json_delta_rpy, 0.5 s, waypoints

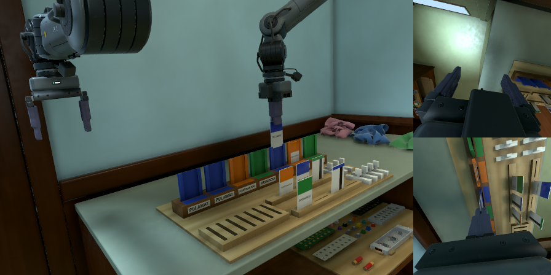R 424 -317 194, 0 0 -100, -100 0 0, 1. L 526 277 259, 0 0 -100, 0 -100 0, 94. Base. Camera -225 380 349, 82 -54 -20, -56 -82 -9

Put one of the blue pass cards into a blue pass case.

{"right": {"position": {"x": 0.6, "y": -0.2, "z": -29.4}, "grip": 0.00}, "left": {"position": {"x": 0.1, "y": 0.0, "z": 0.1}}, "base": {"forward": 0.0, "left": 0.1, "turn_left": 0.0}}
